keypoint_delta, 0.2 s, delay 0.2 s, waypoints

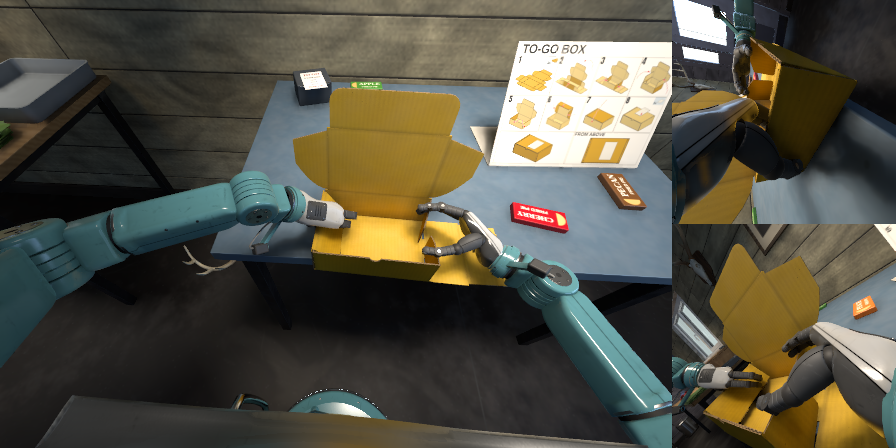R 182 439 306, -99 12 8, 6 -12 99, 80, tips 17 1 124, 21 96 126, 5 96 126. L -15 488 370, 7 82 57, -99 1 11, 45, tips 15 -19 124, 21 -79 125, 5 -79 124. Base. Head 4 54. Camera 1324, 0 81 59, 100 0 0

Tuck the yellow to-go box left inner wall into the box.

R499508499498499496500497505t490498499i500500500m498498499 L492512502510500499490500501t500497500i500506500m500503500 B501500500 E501500
